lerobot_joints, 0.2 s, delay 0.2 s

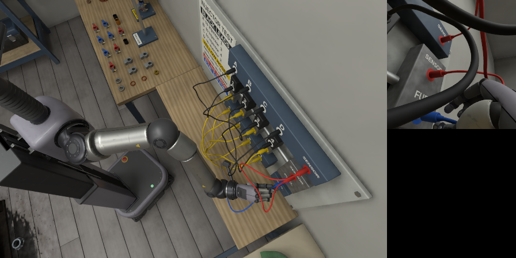R joints 116 40 -46 87 15 82 51, 379 -697 1051, 74 -65 -19, -19 -47 86, 9, tips 13 24 105, 13 55 105, 5 36 63, -8 34 55. Torso joints 777. Base. Camera 174 -617 1819, 24 31 -92, 66 -75 -8
{"j1.pos": 116.5, "j2.pos": 39.7, "j3.pos": -46.1, "j4.pos": 87.0, "j5.pos": 14.8, "j6.pos": 81.6, "j7.pos": 51.5, "grip.pos": 11, "thumb_x.pos": 13.3, "thumb_y.pos": 24.3, "thumb_z.pos": 104.6, "index_x.pos": 12.8, "index_y.pos": 54.9, "index_z.pos": 105.1, "middle_x.pos": 5.4, "middle_y.pos": 36.4, "middle_z.pos": 62.7, "ring_x.pos": -8.3, "ring_y.pos": 33.8, "ring_z.pos": 55.4, "t1.pos": 777.2, "forward.pos": 0.0, "left.pos": 0.0, "turn_left.pos": 0.0}

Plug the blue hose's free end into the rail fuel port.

{"j1.pos": 116.5, "j2.pos": 39.7, "j3.pos": -46.1, "j4.pos": 87.1, "j5.pos": 14.8, "j6.pos": 81.6, "j7.pos": 51.5, "grip.pos": 0, "thumb_x.pos": 12.6, "thumb_y.pos": 31.3, "thumb_z.pos": 104.6, "index_x.pos": 12.9, "index_y.pos": 48.4, "index_z.pos": 105.2, "middle_x.pos": 5.4, "middle_y.pos": 36.4, "middle_z.pos": 62.5, "ring_x.pos": -8.3, "ring_y.pos": 33.8, "ring_z.pos": 55.3, "t1.pos": 777.2, "forward.pos": 0.2, "left.pos": -0.1, "turn_left.pos": 0.0}
